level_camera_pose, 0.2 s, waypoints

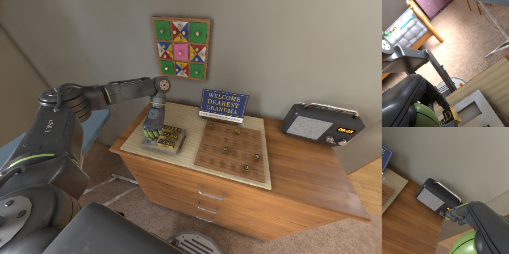R 446 181 176, 0 100 0, 40 0 92, 96, tips 15 -12 123, 21 106 124, 4 106 125, -13 107 122, -28 104 102. L -162 460 403, 1 100 0, 28 0 96, 11, tips 16 -28 124, 16 -63 126, 7 -46 63, -10 -43 56, -22 -41 51. Base. Head 24 45. Camera 534, 0 71 71, 100 0 0
R611545294500600500540500592096t500500500i500500500m500500500r500500500l500500500 L459615351501600500528500596011t500500500i500500500m500500500r500500500l500500500 B500500500 E500500

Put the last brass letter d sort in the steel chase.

L460615351501600500528500596000t502484495i502517494l501500500
